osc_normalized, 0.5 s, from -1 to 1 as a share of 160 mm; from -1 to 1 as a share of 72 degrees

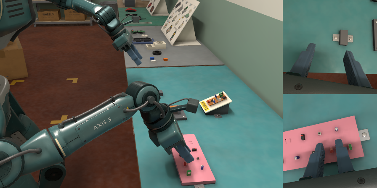R 516 -317 51, 55 -7 -83, -13 -99 0, 20. L 502 170 133, 57 -17 -81, -28 -96 1, 50. Base. Camera 279 -791 494, 21 86 -46, 97 -23 1

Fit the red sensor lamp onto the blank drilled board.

[-0.004, 0.008, -0.131, 0.000, 0.000, 0.000, 0.63, 0.000, 0.000, 0.000, 0.000, 0.000, 0.000, 0.09, 0.000, 0.000, 0.000]
